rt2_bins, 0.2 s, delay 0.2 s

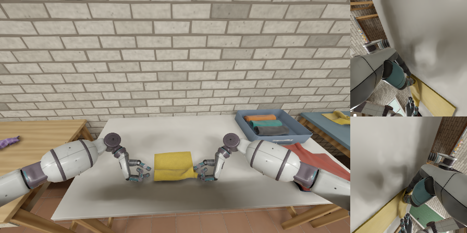R 533 -122 833, 8 91 -40, -90 -11 -43, 4, tips 22 40 153, 24 75 155, 9 54 93. L 531 154 836, 8 -91 -40, 90 -11 43, 0, tips 21 -43 153, 24 -73 155, 9 -55 93. Base. Head 0 38. Camera 175 0 1503, 79 0 -62, 0 -100 0

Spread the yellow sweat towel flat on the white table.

0 128 119 129 128 128 128 240 128 128 128 128 128 128 128 128 128 128 128 128 128 128 128 255 128 128 128 128 128 128 128 128 128 128 128 128 128 128
